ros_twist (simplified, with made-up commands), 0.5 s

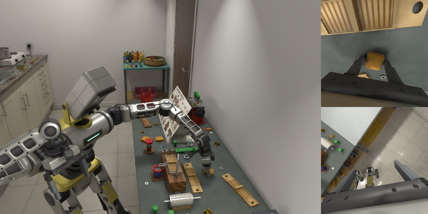R 295 -270 331, 29 0 -96, 0 -100 0, 110. L 565 406 19, 23 9 -97, -37 93 0, 60. Base. Camera 848 -631 911, -46 78 -43, 86 52 2

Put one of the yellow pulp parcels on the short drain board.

right_twist: {linear: {x: 0.000, y: 0.000, z: 0.000}, angular: {x: 0.00, y: 0.00, z: 0.00}}
right_gripper: {position: 0.110}
left_twist: {linear: {x: 0.000, y: 0.000, z: 0.000}, angular: {x: 0.00, y: 0.00, z: 0.00}}
left_gripper: {position: 0.054}
cmd_vel: {linear: {x: 0.000, y: 0.000}, angular: {z: 0.000}}
